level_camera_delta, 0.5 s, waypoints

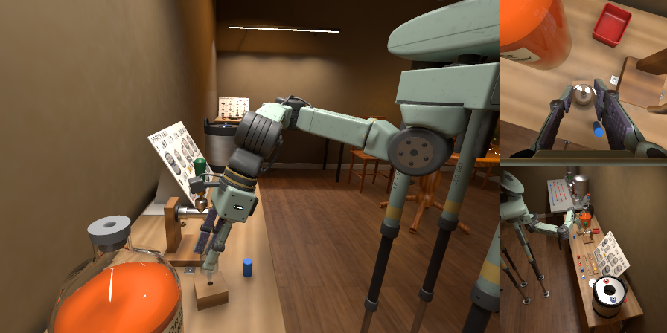R -71 299 395, -36 93 -12, -32 0 95, 35. Base. Camera 403, 1 29 96, 100 -3 0

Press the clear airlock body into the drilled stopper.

R463327425500501500492
